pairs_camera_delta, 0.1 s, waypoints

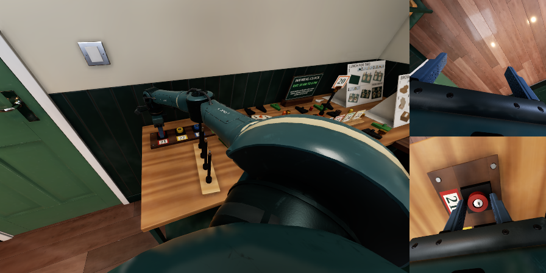R -233 -22 746, -1 77 64, -32 -61 72, 46. L -473 394 -31, -1 77 64, -50 55 -66, 110. Base. Head -53 40. Camera 503, 0 -77 -64

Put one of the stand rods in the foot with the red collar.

R: position x=+0 y=-23 z=-19 rotation rx=-0.1 ry=+0.4 rz=+0.3 | L: position x=+0 y=-1 z=+0 rotation rx=+0.0 ry=+0.2 rz=-0.2 | base forward=+0 left=+0 turn_left=+0.0 | head pan=+0.4 tilt=+0.0
